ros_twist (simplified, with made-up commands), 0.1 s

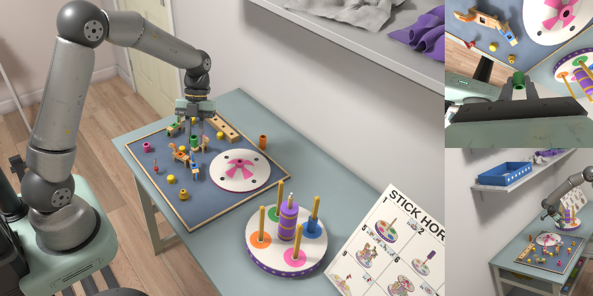R 450 29 970, -33 -33 -89, 71 -71 0, 24. Camera 55 -749 1708, 40 63 -67, 83 -56 -3

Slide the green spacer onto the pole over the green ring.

twist: {linear: {x: 0.095, y: -0.250, z: 0.107}, angular: {x: 0.00, y: 0.00, z: 0.00}}
gripper: {position: 0.000}
